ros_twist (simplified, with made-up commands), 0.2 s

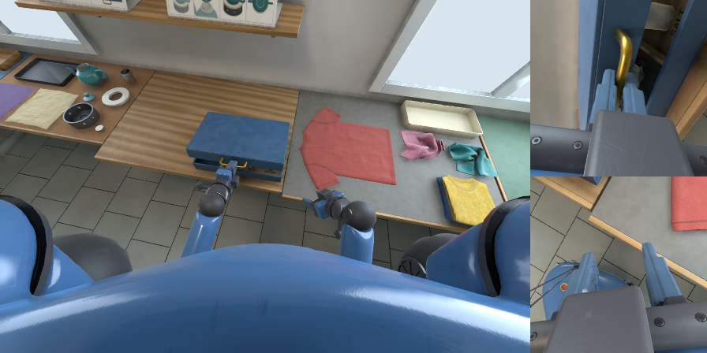R 337 -171 131, 51 28 -81, 47 -88 0, 50. L 477 127 127, 89 -16 -43, -43 7 -90, 10. Base. Head 0 63. Camera 93 1 783, 45 0 -89, 0 -100 0

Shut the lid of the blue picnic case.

right_twist: {linear: {x: 0.000, y: 0.000, z: 0.000}, angular: {x: 0.00, y: 0.00, z: 0.00}}
right_gripper: {position: 0.050}
left_twist: {linear: {x: -0.007, y: 0.006, z: -0.020}, angular: {x: 0.00, y: 0.00, z: 0.00}}
left_gripper: {position: 0.007}
cmd_vel: {linear: {x: 0.000, y: 0.000}, angular: {z: 0.00}}
head: {pan: 0.00, tilt: 0.00}
